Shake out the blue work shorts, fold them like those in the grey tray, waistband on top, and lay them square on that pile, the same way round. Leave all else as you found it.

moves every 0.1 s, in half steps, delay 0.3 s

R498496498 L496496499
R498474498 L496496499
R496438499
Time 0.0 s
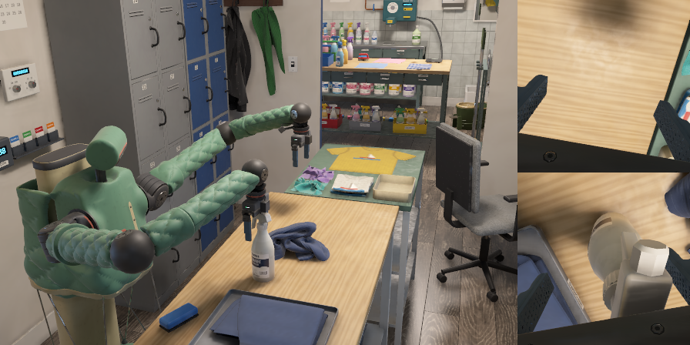C520 R491710665500600500546500589110e406673573 L540696803500600500546500589110e453683885

R496410501
R496402501e504458524
R496402501e492430529
R498404498e486422530
R491408491e485436524
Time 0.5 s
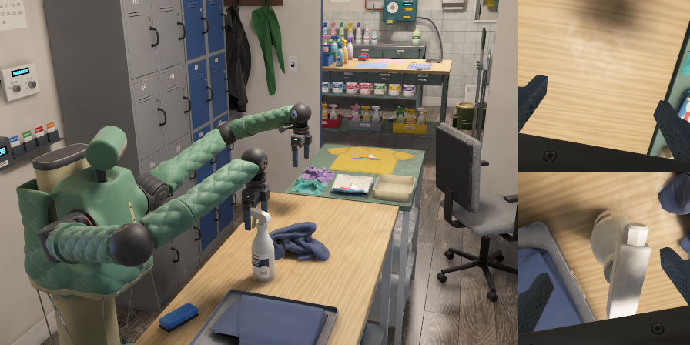C520 R491697665500600500546500589110e406669574 L540696803500600500546500589110e453683885

R481414481e472438516
R467424467e458444502 L498496498
R455428456e454460491
R446442447e445468482
R443452440e432464480
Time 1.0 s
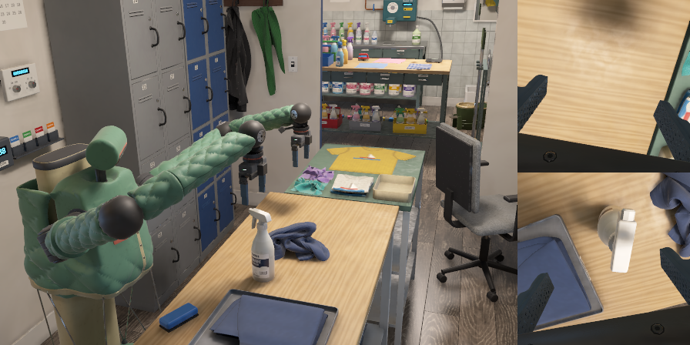C520 R489674662500600500546500589110e400651579 L540696803500600500546500589110e453683885

R440464436e433476471
R437474432e442500462
R437482430500500500500e447514459
R439484430e442510464
R437482430e425490473
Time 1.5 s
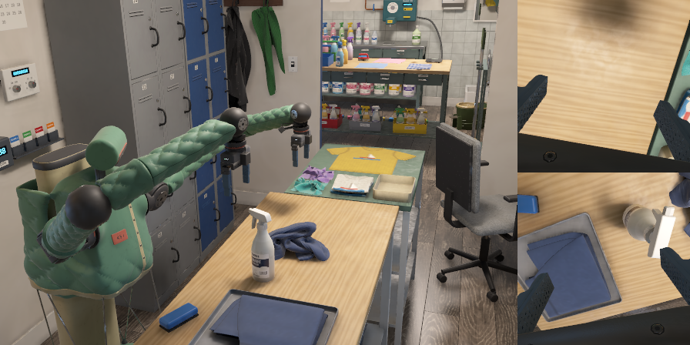C520 R476662648500600500546500589110e382641573 L540696803500600500546500589110e453683885

R437480430e427490474
R435480431e435504471
R437482428e443520468
R454488446e462518477
R476494475
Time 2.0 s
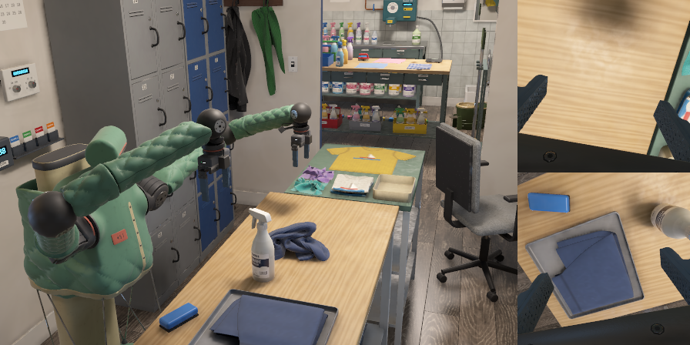C520 R461658630500600500546500589110e362640563 L540696803500600500546500589110e453683885

hold
hold
R498496500
hold
hold
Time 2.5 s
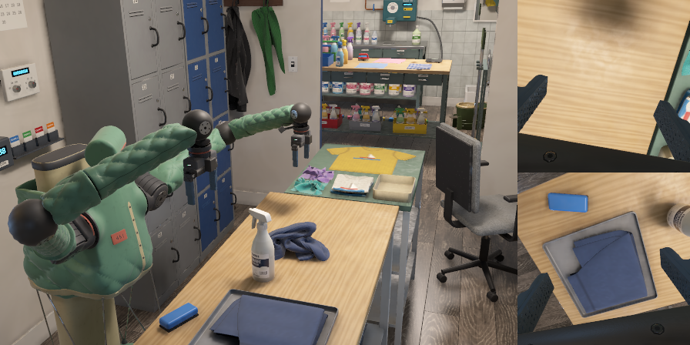C520 R453656622500600500546500589110e352643558 L540696803500600500546500589110e453683885

R493496497
R493494497
R493494497
hold
R496498499
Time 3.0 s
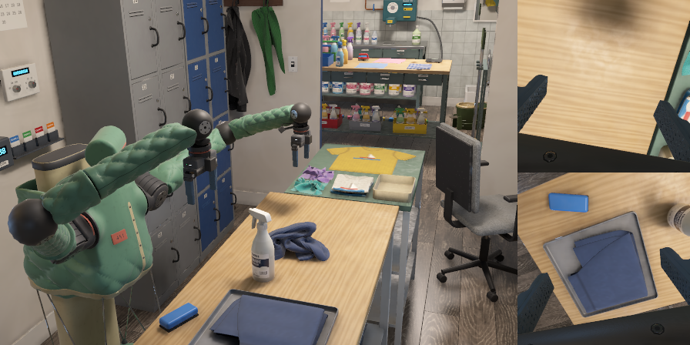C520 R453656621500600500546500589110e352643558 L540696803500600500546500589110e453683885

hold
L495500482500506500460
L493506451500516500460e523486478
L493510422500524500460
L493514410500528500473
L492514408500530498500
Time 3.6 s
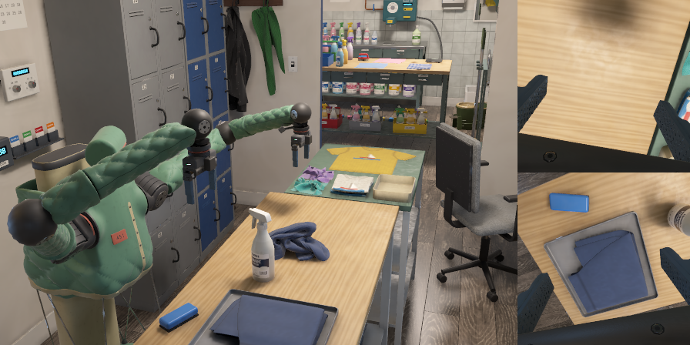C520 R453656621500600500546500589110e351643558 L540696802500600500547500588110e453683885

L490516408500530498500e532452455
L491514410500530500500e537462452
L491512410500530500500e547474447
L492516408498530500500e546478445
L492514408498530500500e542468441
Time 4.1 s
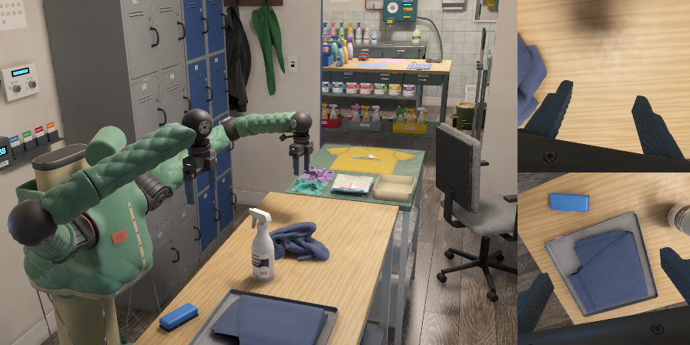C520 R453656621500600500546500589110e351643558 L539700781500600501567499574062e461674876

L492514408500530500500e541464437
L491512410500528500500e541466435
L491514410498528500500e541470433
L491514410498528500500e540474431
L493514410500530498500e541474425
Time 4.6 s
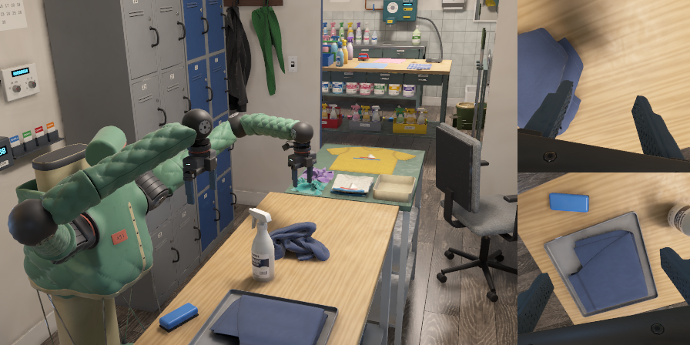C520 R453656621500600500546500589110e351643558 L538705757500600501584500554062e470667863

L492514408500530498500e541476423
L491514410500530500500e541480421
L491512410498530500500e539484421
L493514410498528500500e538486417
L493516410500528498500e538490416
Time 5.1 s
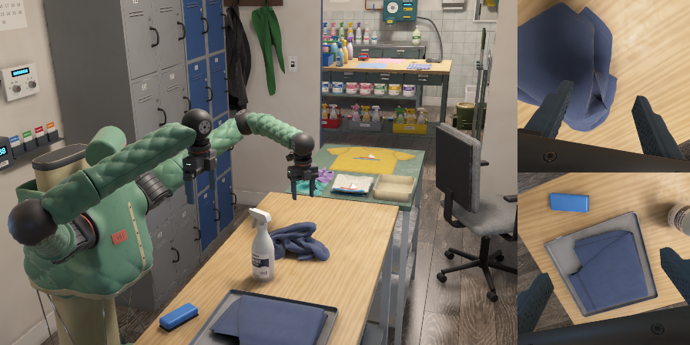C520 R453656621500600500546500589110e351643558 L536709734500600501595500530062e479660847

L489522411500528498500e538494414
L487530415500526500500e536500418
L488536419498524500500e535506420
L486540419498522500500e535510420
L485548429500518500500e532516427
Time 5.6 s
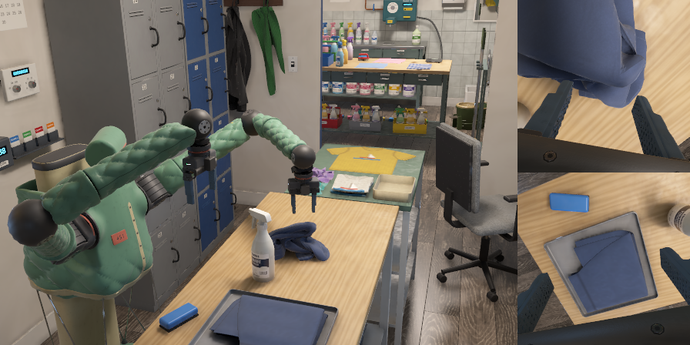C520 R453656621500600500546500589110e351643558 L535715711500600501600500505062e488656829

L490564447e529522439
L494566471500504498500e524528460
L496538488e515520478
L498508498e508510487
hold
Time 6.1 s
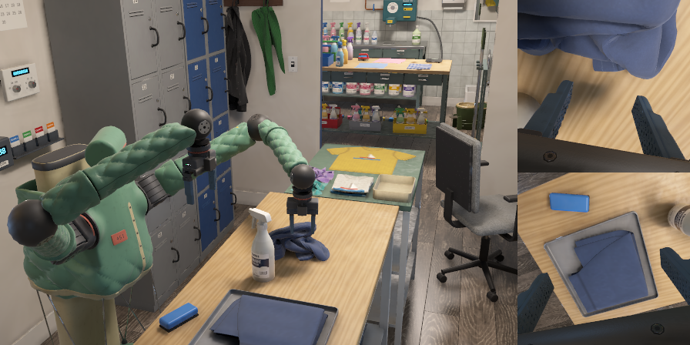C520 R453656621500600500546500589110e351643558 L532727692500600501599500488062e495657812

hold
hold
hold
L498496502
L496494503
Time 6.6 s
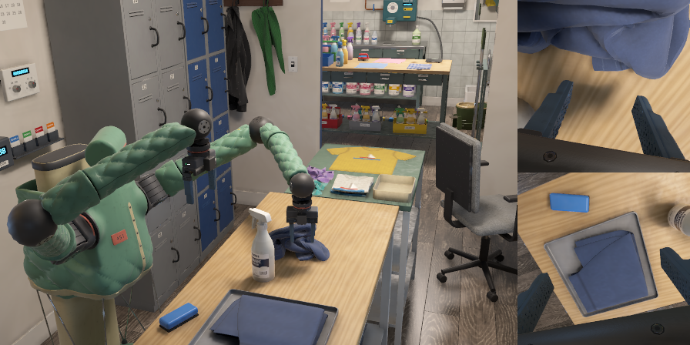C520 R452656621500600500546500589110e351643558 L532732691500600500599500487062e496659811

hold
hold
hold
L498516500
L496534503
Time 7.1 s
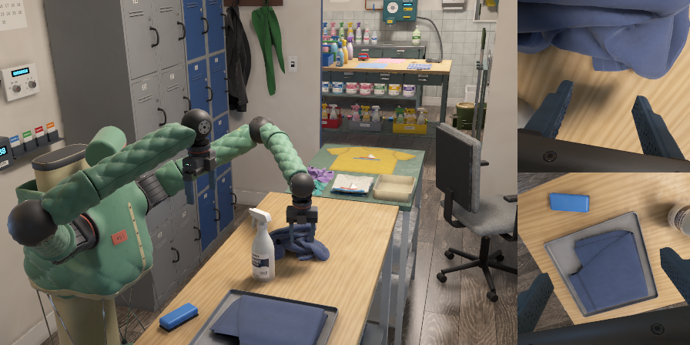C520 R453656621500600500546500589110e351643558 L532732691500600500599500487062e496659811

L496546503e514524486
L496544503e512520486
L496544501e512520486
L497542505e512524488
L498540512e512524496
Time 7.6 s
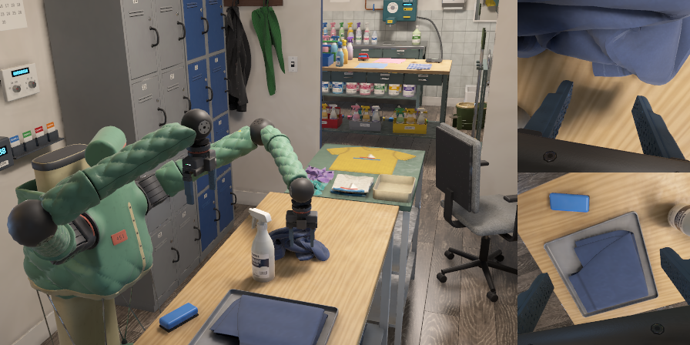C520 R453656621500600500546500589110e351643558 L532738691500600500599500487062e497661811

L499534520e508524503
L498520516e506516501
hold
hold
hold
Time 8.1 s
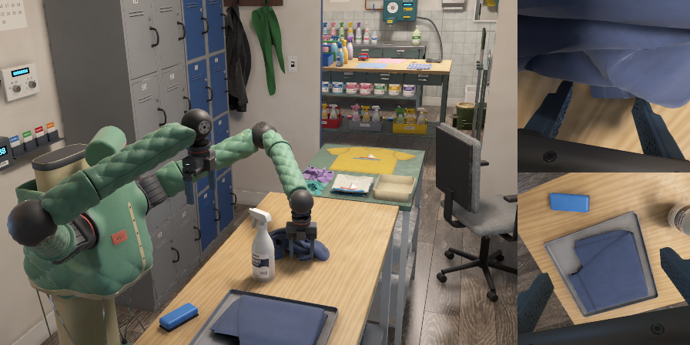C520 R453656621500600500546500589110e351643558 L532749693500600500599500487062e498665812

hold
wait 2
L498500500
L498504500
L498506500
L498506502
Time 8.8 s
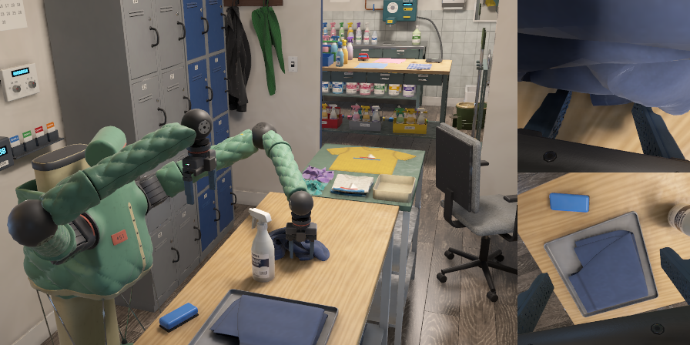C520 R453656621500600500546500589110e351643558 L532751694500600500599500487062e498666813

L498506502
L500508502
L500508500
L498508502
L498498500
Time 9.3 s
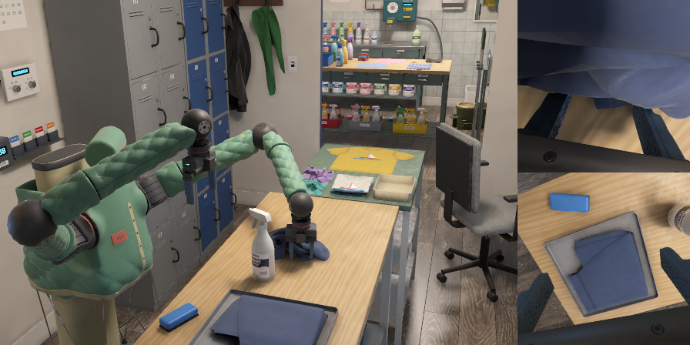C520 R453656621500600500546500589110e351643558 L532752694501600500599500487062e499667813

hold
hold
L498498502
hold
hold
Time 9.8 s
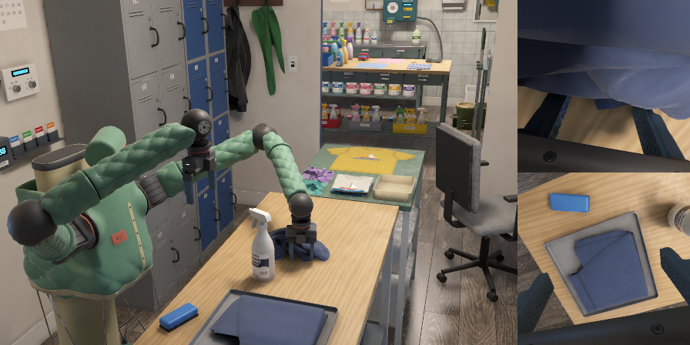C520 R453656621500600500546500589110e351643558 L532753694501600500599499487062e499667812

L498498500500500500493
hold
hold
hold
L496500503
hold
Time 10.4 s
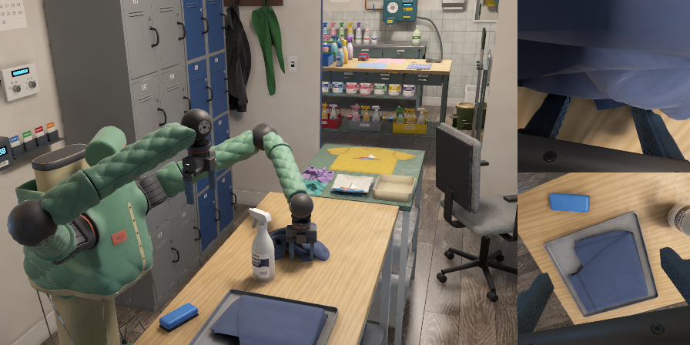C520 R453656621500600500546500589110e351643558 L532753694501600500599499487055e499667813

L498502500
L498502500500500502500
hold
hold
L498502500500500500481
hold
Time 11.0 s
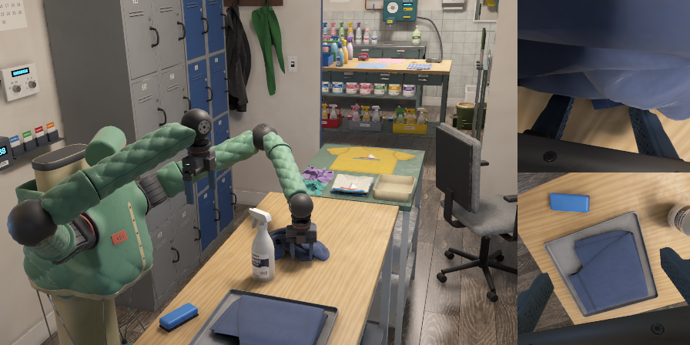C520 R452656621500600500546500589110e351643558 L532753694501600500599499487055e499667813

hold
hold
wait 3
L496502503498500502490
L496502503498500502490
L496502501500500502490
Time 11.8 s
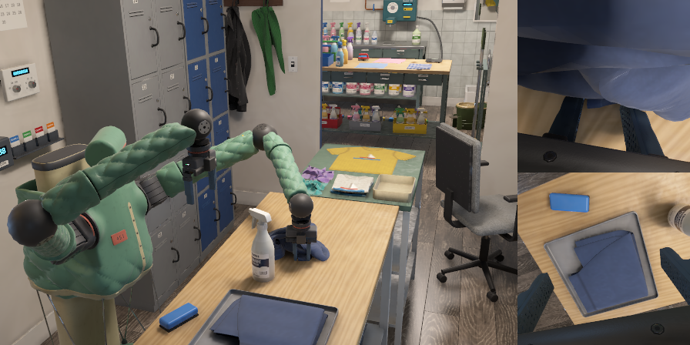C520 R453656621500600500546500589110e351643558 L532753694501600500599499487036e499667812

L496504501500500502490
hold
L498502500
hold
hold
